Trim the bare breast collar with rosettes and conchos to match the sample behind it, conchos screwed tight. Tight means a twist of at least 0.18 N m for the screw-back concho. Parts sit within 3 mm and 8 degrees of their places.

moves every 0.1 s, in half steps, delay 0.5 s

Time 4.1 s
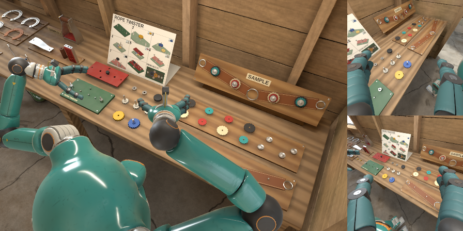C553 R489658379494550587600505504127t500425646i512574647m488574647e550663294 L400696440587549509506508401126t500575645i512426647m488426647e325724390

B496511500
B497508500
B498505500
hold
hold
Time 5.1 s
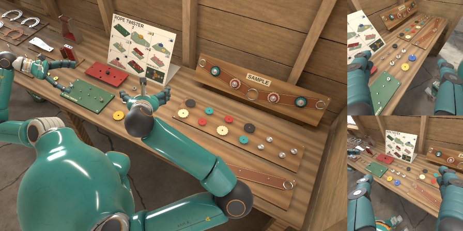C553 R475658388494550587600505504127t500425646i512574647m488574647e536663302 L386696448587549509506508401126t500575645i512426647m488426647e311724398

L504504501498502501500
L509510502497504503500
L513514501497506503500e506504513
L517518501495508504500e510506520
L521524502493510506500e511506524
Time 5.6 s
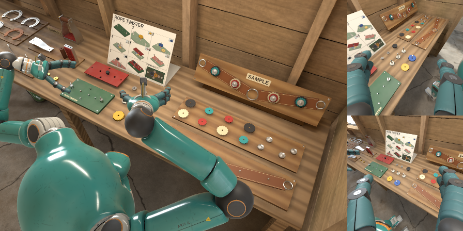C553 R475658387494550587600505504127t500425646i512574647m488574647e536663302 L386696448587549509506508401126t500575645i512426647m488426647e311724398

L525528501492510508500e515504531
L529532500491512511500e515504533
L533536499491516511500e516502537
L536540496491518513500e521504538
L538542494490518515500e524502543
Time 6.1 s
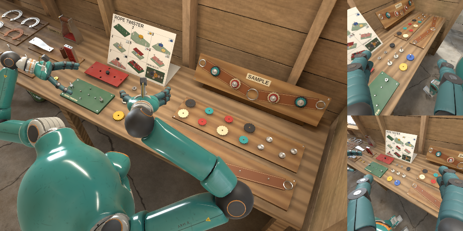C553 R475658387494550587600505504127t500425646i512574647m488574647e536663302 L389699448586551504502505400126t500575645i512426647m488426647e312725401

L540546493489520520500e525498547
L539548491489522522500e530500550
L539546489492522523500e533494551
L536550488493522527500e532492549
L537548490493522527500e537492552
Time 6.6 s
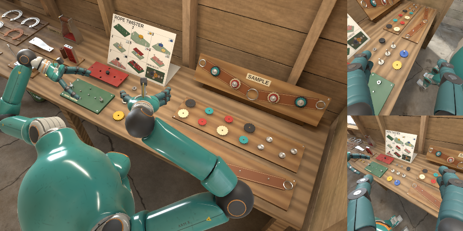C553 R475658387494550587600505504127t500425646i512574647m488574647e537663302 L397708447580559489488496401126t500575645i512426647m488426647e317726410

L546540500493514519500e545502550
L560532513492506508500e554520545
L574522519492498500500e562528543
L582518519493496498500e565526540
L588516517493496498500e569522541
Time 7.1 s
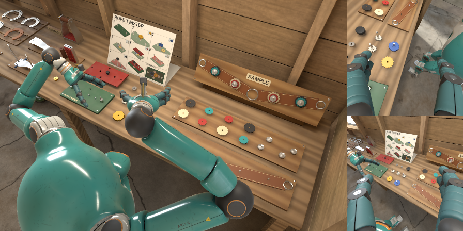C553 R475658387494550587600505504127t500425646i512574647m488574647e536663302 L407721444561572468471483406126t500575645i512426647m488426647e325725423

L591510514496498499500e573516540
L594510509496498501500e577512539
L595504507499498502500e579504538
L596506502501498504500e581498538
L599502499501498504500
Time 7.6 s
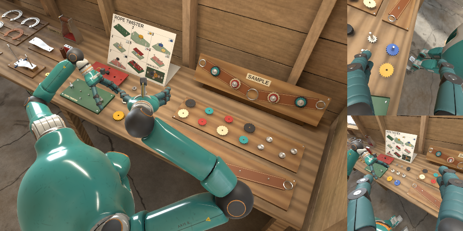C553 R475658387494550586600505504127t500425646i512574647m488574647e536663302 L423730447553574460468473409126t500575645i512426647m488426647e340730436

L601498499502496506500
L601498497502492508500
L598500496505490509500e578470526
L595498497507490509500e573462523
L591496498510490507500e570458520
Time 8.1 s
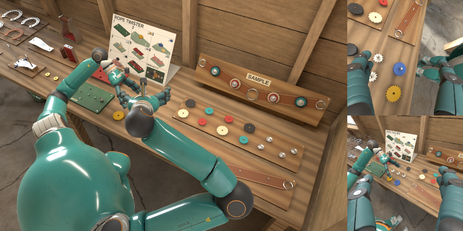C553 R475658387494550587600505504127t500425646i512574647m488574647e536663302 L449732450553574459471470409126t500575645i512426647m488426647e362731447

L584494497512490507500e569456516
L579492499514488506500e564452513
L573488502516488506500e561448510
L568486506516488506500e555446505
L562484508518486503500e551446503
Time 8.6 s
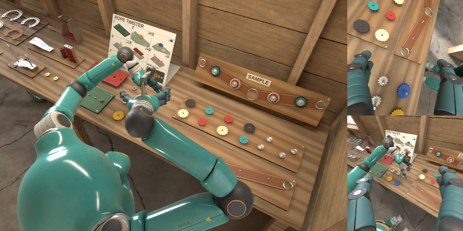C553 R475658387494550587600505504127t500425646i512574647m488574647e536663302 L475732450549579464479471407126t500575645i512426647m488426647e384724455

L557482511519486503500e546446500
L552484517519486503500e541448499
L546482523517484501500e535448499
L540488526515482500500e528454496
L534488532514480498500e522458496
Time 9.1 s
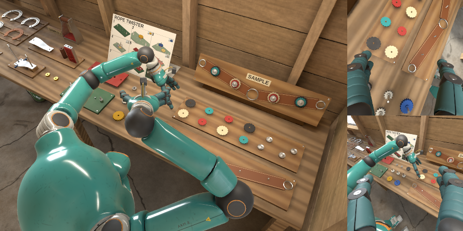C553 R475658387494550587600505504127t500425646i512574647m488574647e536663302 L496729451547586480491482402126t500575645i512426647m488426647e402711458

L528490534512480497500e517462495
L524492535510482497500e513468496
L522488533509484495500e511470495
L517490531509486495500e509474495
L514488527507488496500e507476496
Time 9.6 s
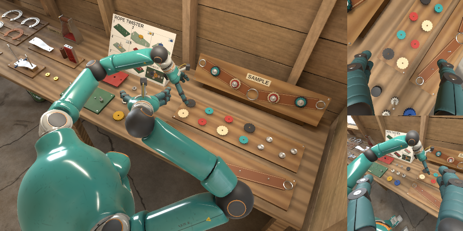C553 R475658387494550587600505504127t500425646i512574647m488574647e536663302 L510725457546589501506498400126t500575645i512426647m488426647e413697457

L510494522506488498500e507482496
L507492519506492498500e505484496
L506490515505494496500e501488498
L503496510e502494499
L501500504502498499500
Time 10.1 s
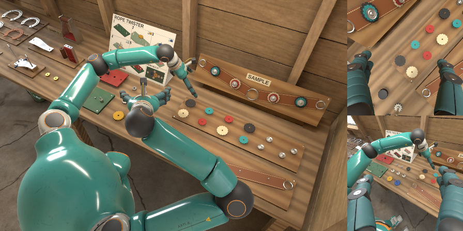C553 R475658387494550587600505504127t500425646i512574647m488574647e536663302 L516721466548586517523507403126t500575645i512426647m488426647e417688456

hold
hold
hold
hold
R503508503 L500510500499500502500
